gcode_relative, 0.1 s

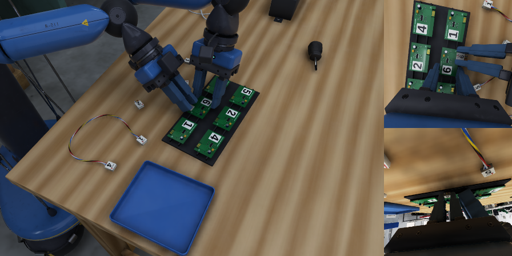R 566 134 27, 71 -1 -71, 1 100 -1, 14. L 593 173 22, -1 -33 -94, -100 2 0, 39. Camera 808 -234 506, -32 52 -79, 85 52 -1

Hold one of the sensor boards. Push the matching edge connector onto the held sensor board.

T1 G91 G1 X0.0 Y0.0 Z0.0 A0.0 B0.0 C0.0 S0.0
T2 G91 G1 X0.0 Y0.0 Z0.0 A0.0 B0.0 C0.0 S29.4
